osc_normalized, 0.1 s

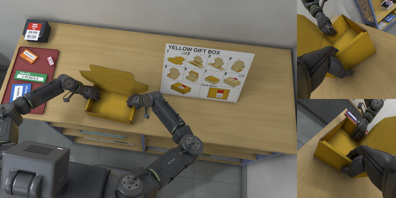R 490 -123 41, 0 0 -100, 16 99 0, 16, tips 13 28 103, 18 56 105, 4 58 106, -11 60 102, -23 58 92. L 501 110 15, 0 -1 -100, -5 100 -1, 22, tips 13 -22 105, 17 -58 106, 4 -57 105, -10 -57 102, -23 -59 92. Base. Camera 76 -266 1303, 35 6 -93, 18 -98 0

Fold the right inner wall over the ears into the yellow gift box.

[0.000, 0.000, 0.000, 0.000, 0.000, 0.000, 0.98, -0.002, 0.007, -0.006, -0.001, -0.007, 0.000, 0.000, 0.000, 0.000, 0.000, 0.000, 0.000, 0.000, 0.000, 0.000, -0.002, 0.004, 0.000, 0.010, 0.008, -0.012, 0.49, 0.000, 0.000, 0.000, 0.001, 0.007, -0.004, 0.000, 0.000, 0.000, 0.000, 0.000, 0.000, 0.000, 0.000, 0.000, 0.000, 0.000, 0.000]
